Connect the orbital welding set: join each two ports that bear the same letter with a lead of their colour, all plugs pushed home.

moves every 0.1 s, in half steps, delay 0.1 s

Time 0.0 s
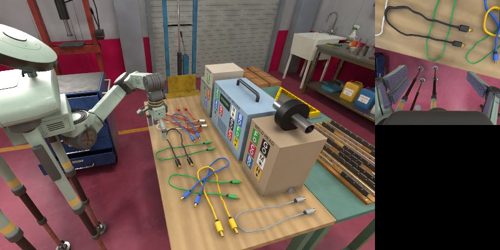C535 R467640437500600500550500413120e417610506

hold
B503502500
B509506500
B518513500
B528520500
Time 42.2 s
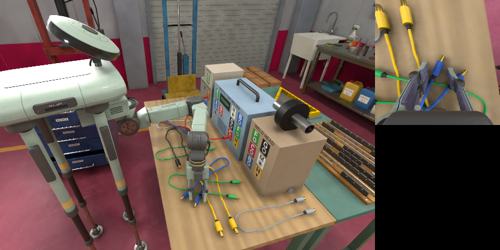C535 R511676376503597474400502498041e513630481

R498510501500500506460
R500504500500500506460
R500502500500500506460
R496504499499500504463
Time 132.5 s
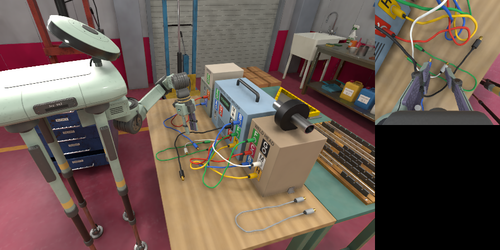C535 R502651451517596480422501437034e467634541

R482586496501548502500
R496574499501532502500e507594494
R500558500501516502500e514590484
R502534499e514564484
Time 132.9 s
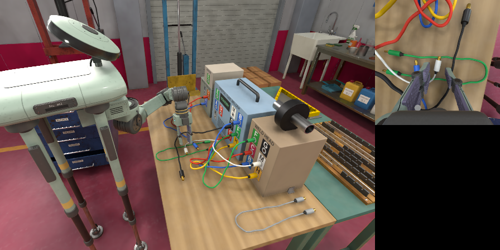C535 R499668451509597476407500464034e468654540

R500516500
hold
hold
hold
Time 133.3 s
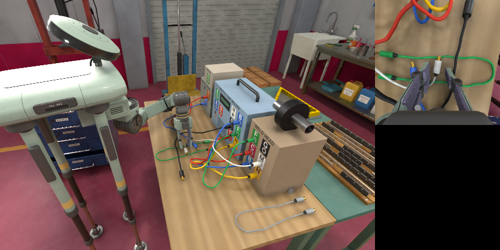C535 R499671451509597476407500465034e469658539

hold
R500512500e501524496
R499524502e499546490
R496528501e502556485
R497524503e500548485
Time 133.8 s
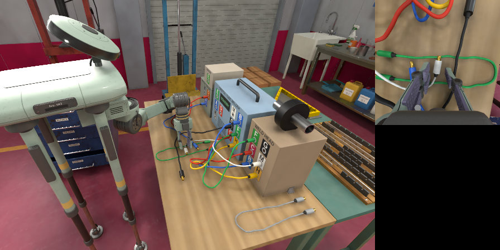C535 R498674451509597476407500465034e469665537

R498514501e500530492
hold
R501500502500500500500
R501500502
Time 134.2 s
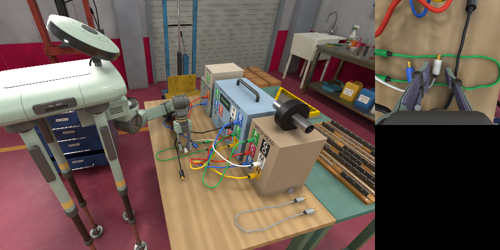C535 R498676451509597477407500464034e469667537

hold
hold
hold
R501496502
R501488502
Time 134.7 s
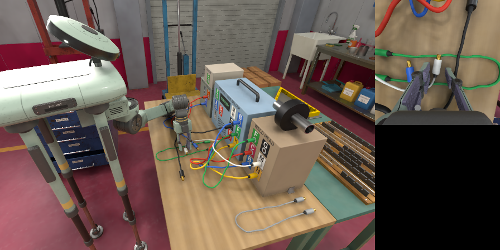C535 R498675451509597477407500464034e469667537

R500482500
R499484498
hold
hold
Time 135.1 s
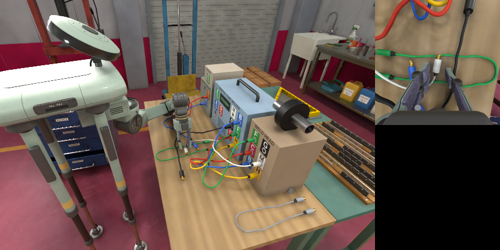C535 R498673452509597477406500465034e470665537

hold
hold
R499492498500490500504e495474512
R498484499500478500500e485440523
R498482499500474500500e480428526
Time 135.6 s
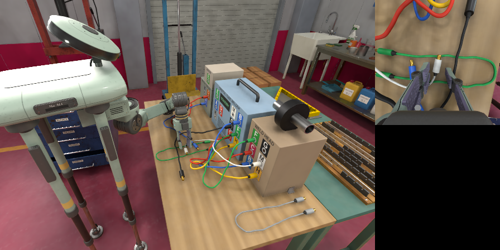C535 R498671451511597477409500458038e469659539

R498486499498478501500e475434523
R498492499498488501500e485462512
Re491486506
hold
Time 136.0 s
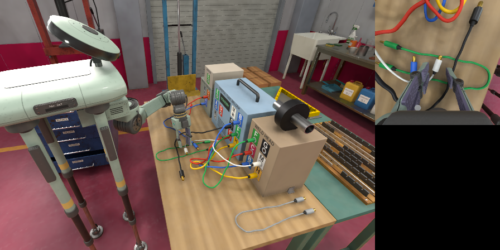C535 R497669451513597478414500449038e466650542

hold
Re491488506
Re479464514
Re473446515
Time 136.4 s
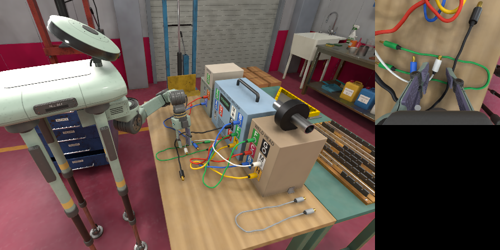C535 R497669451513597478414500449038e464647543

Re467438515
Re468444513
hold
hold
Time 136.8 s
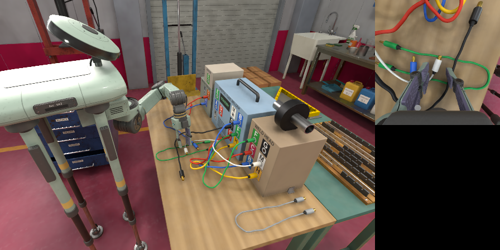C535 R497669451513597478414500449038e458636545

hold
hold
R502518499
R501534498
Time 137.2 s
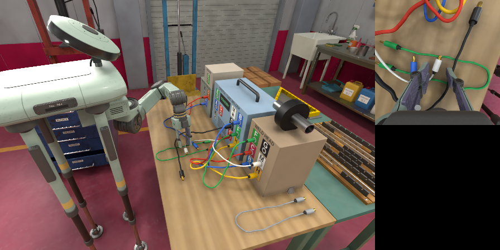C535 R498670451513597478414500449038e458637545

R501538498
R501532498
R502520499
hold
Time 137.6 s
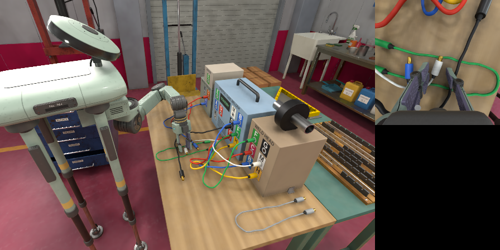C535 R498677451513597478414500449038e458641546

R500500500
R500500500499500498461
hold
R500500500500500500500
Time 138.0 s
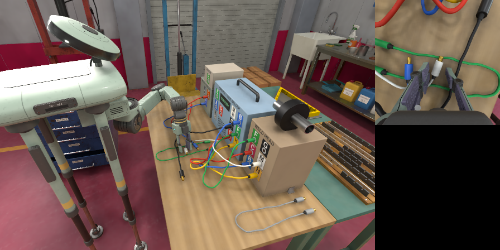C535 R498677451514596478414500449031e458641546

hold
hold
hold
hold
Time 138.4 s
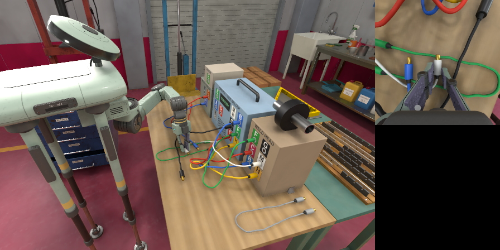C535 R498677451513597478414500449017e458641546

hold
hold
hold
R500476500500498500500
